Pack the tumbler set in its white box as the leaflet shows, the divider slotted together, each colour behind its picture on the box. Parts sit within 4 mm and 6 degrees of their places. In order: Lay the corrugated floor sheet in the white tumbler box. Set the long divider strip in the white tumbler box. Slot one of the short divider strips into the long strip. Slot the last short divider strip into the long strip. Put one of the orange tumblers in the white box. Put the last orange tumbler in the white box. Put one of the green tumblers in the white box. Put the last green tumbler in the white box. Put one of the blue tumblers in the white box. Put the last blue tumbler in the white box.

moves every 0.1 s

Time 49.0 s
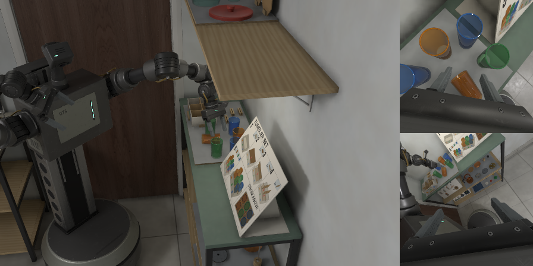C535 R375691553565573522494534406110e306663483 L521763629525591466421499439072e463670619

L500493504505490508500
L502499505507485513500
L503502505510481517500e502502500
L504504505511479519500
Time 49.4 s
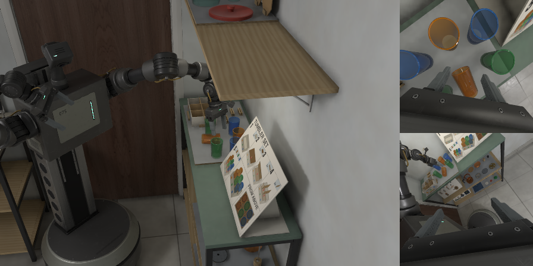C535 R375691553565573522494534406110e306663483 L521762631512597481438493422072e462669617

L504503505511478519500
L503503506511477519500
L502502504511478519500
L502502504511479518500
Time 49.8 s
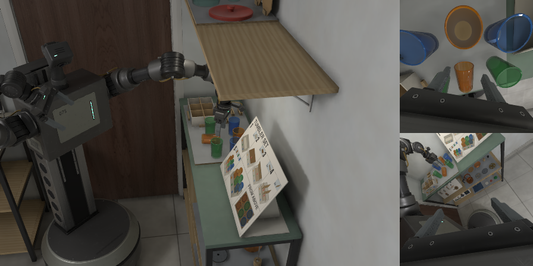C535 R375691553565573522494534406110e306663483 L523763632489599497467493406072e469673625

L502502503510481516500
L502503503508485512500
L501503502505490509500
L500502501503494505500
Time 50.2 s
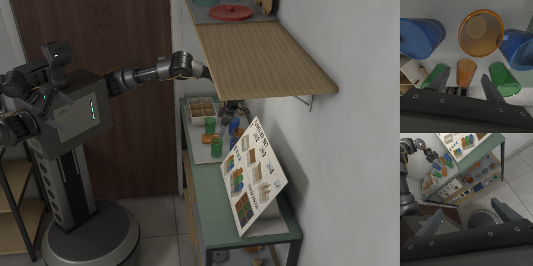C535 R375691553565573522494534406110e306663483 L523765633472596503487500401072e477679638

L500502500501497502500
hold
L499501500
hold
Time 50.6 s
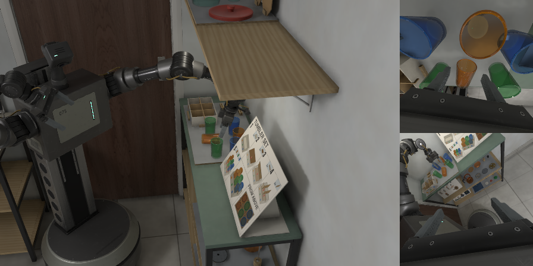C535 R375691553565573522494534406110e306663483 L523765633472596503488500401072e478680640

hold
L495510501500498500500
L491520501500497500500
L489527501500497500500
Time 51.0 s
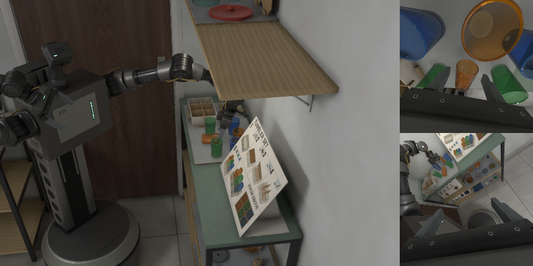C535 R375691553565573522494534406110e306663483 L521770634472596503491500400072e478681637

L491525500
L493521501
L496513501e501512491
L498507500e502509496
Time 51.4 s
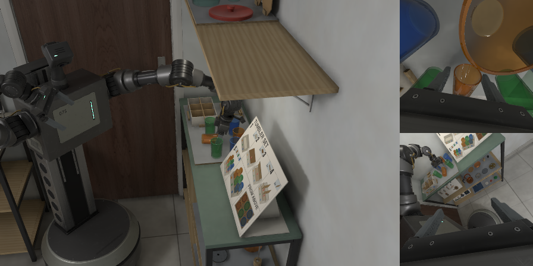C535 R375691553565573522494534406110e306663483 L518778634471596502492500400072e478685632

hold
hold
L500499501500500500474
L499500501
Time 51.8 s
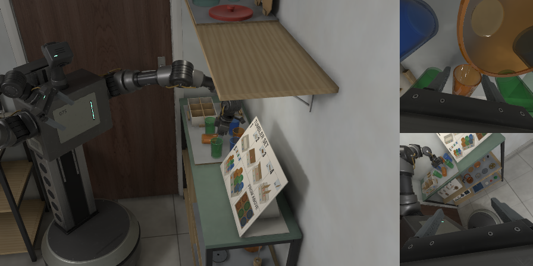C535 R375691553565573522494534406110e306663483 L518778634471596502492500400070e478686632

hold
hold
hold
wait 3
L500492500
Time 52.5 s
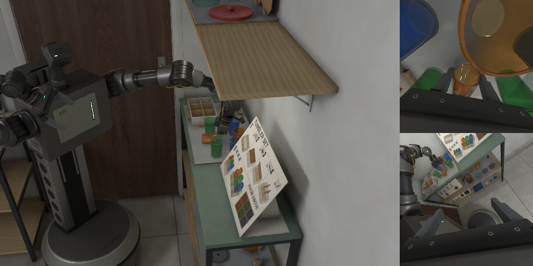C535 R375691553565573522494534406110e306663483 L518778634471596502492500400057e478686632

L500482500
L500471500
L499465499
L499467500
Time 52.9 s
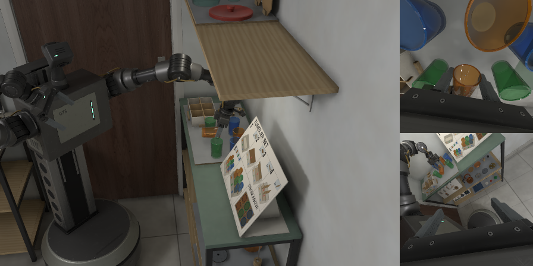C535 R375691553565573522494534406110e306663483 L518766634472596502492500400057e476679633

L500475500
L500484500
L500491500
hold
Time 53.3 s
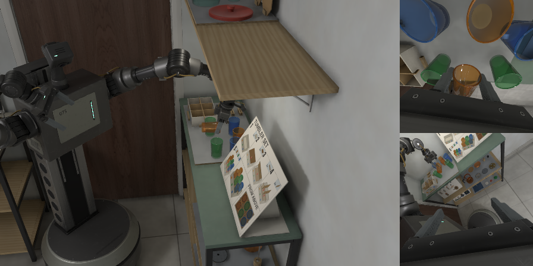C535 R375691553565573522494534406110e306663483 L518761634471596502492500400057e475675636

L500498500
hold
hold
L499489503502498498500
L498477506504495494500
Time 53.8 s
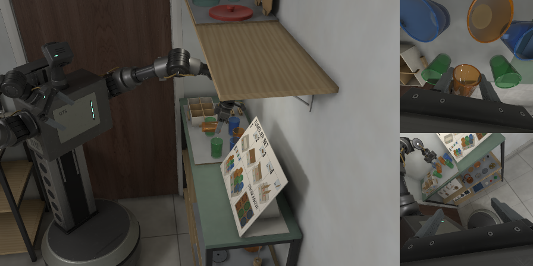C535 R376691553565573522494534406110e306663483 L518759634472596503493501400057e474674635

L496469512506492490500
L492468520509490487500
L489474534512487483500
L486481546514485480500
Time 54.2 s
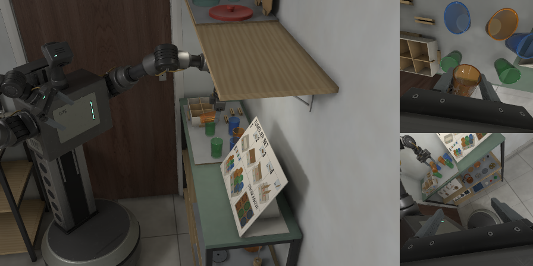C535 R375691553565573522494534406110e306663483 L516748643490599511508512401057e461663622

L484486553515484478500
L482487556516483477500
L482489557516482477500
L482492557516482476500
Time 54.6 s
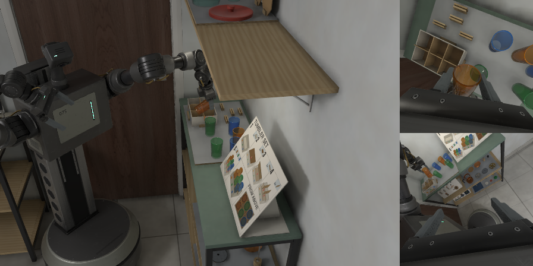C535 R375691553565573522494534406110e306663483 L509742665516593532538524410057e448666604

L482497557516482477500e490523474
L481499557516482477500
L481502557516482477500
L481504556516482477500
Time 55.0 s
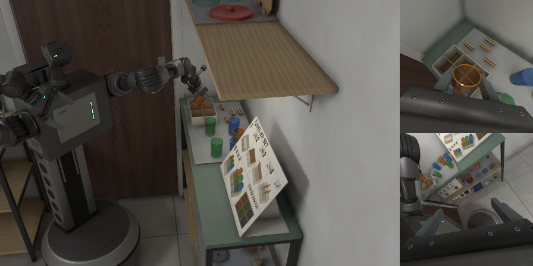C535 R375691553565573522494534406110e306663483 L501741688534575557566524429057e447677595

L481504555516482477500
L481504552515483478500e521555496
L483506545514485479500
L486509537512486481500
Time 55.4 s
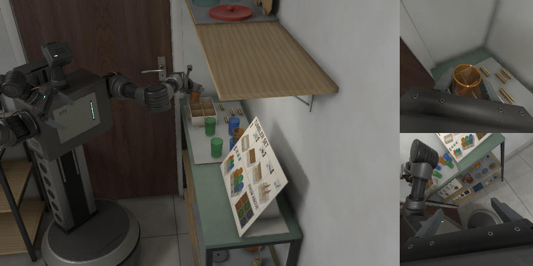C535 R375691553565573522494534406110e306663483 L494743709538550578586511451057e455698593

L490511525510488485500
L494512516508491489500
L497509508505495494500
L498505504502497497500
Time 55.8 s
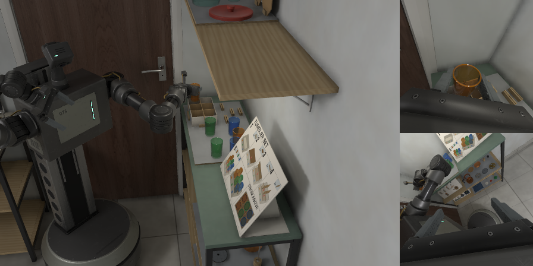C535 R375691553565573522494534406110e306663483 L491747716534535587593502463057e456721593

hold
hold
hold
L499508501
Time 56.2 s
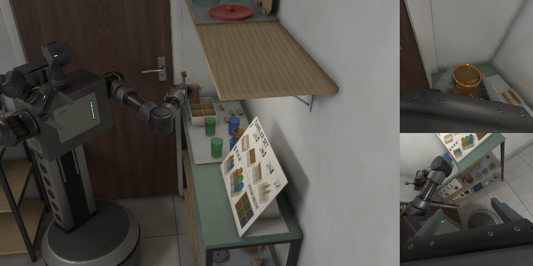C535 R375691553565573522494534406110e306663483 L491748716533534588593500464057e456722593

L499517501
L500525501
L500527500
L500524500
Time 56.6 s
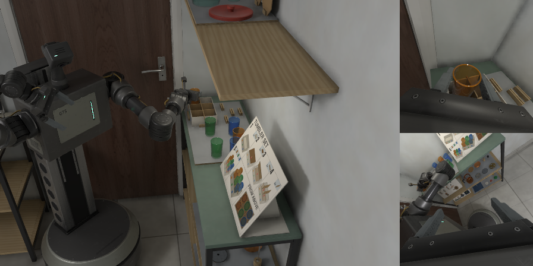C535 R375691553565573522494534406110e306663483 L491757717533534588593500464057e455732594

L500518500e496516500
L499511500e497509499
L500506500500500499511e498506500
L500503499e498504500
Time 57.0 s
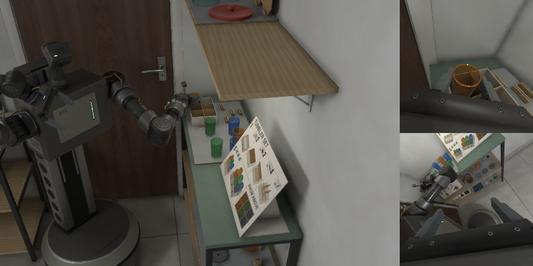C535 R375691553565573522494534406110e306663483 L491762717534533588593500464062e454737594

Le499501499
hold
hold
L500500501
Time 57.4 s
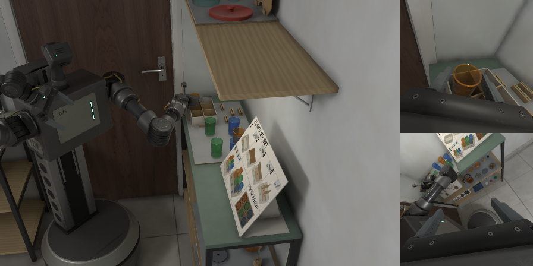C535 R375691553565573522494534406110e306663483 L491762717534533588593500464068e454737594

hold
hold
hold
L499489497
L498478493500501501500
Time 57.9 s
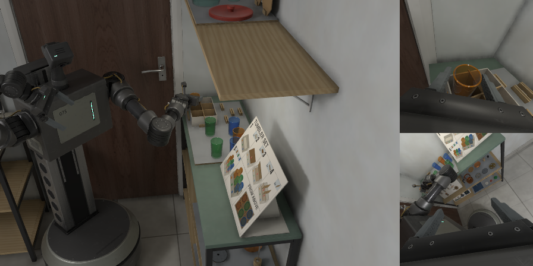C535 R375691553565573522494534406110e306663483 L491761716534533588593500464068e454736593

L501472488500504502500
L506473483500509504512
L516479476499516507500
L524485469499523510500e495458491
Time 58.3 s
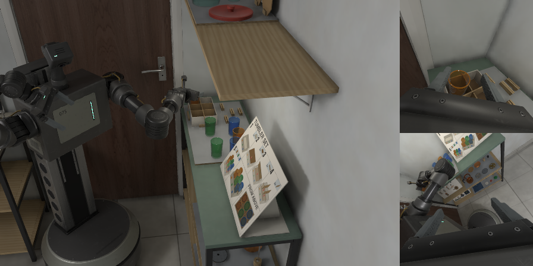C535 R375691553565573522494534406110e306663483 L494751709543536583588505453077e452723589

L528490464499528512500e498451497
L530492462499530512500e500443503
L530494461498531513500e503437510
L530495460498531513500e505429520
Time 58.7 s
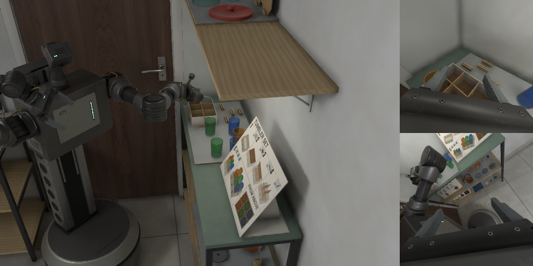C535 R375691553565573522494534406110e306663483 L505747694565547560560517422080e451701590

L529496460498531514500e505426529
L528497459498531514500e505427537
L527497459498531513500e505435543
L527497458498532513500
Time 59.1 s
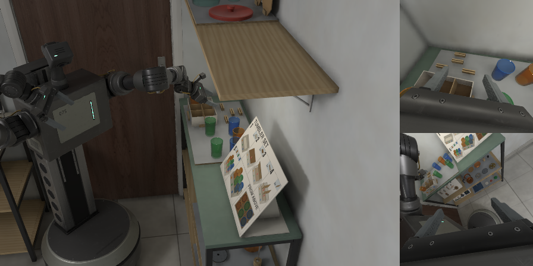C535 R375691553565573522494534406110e306663483 L516746679574559533523523406080e453673603

L526498458498532514500
L525500458498531514500
L524503459497531514500
L523505459497531514500
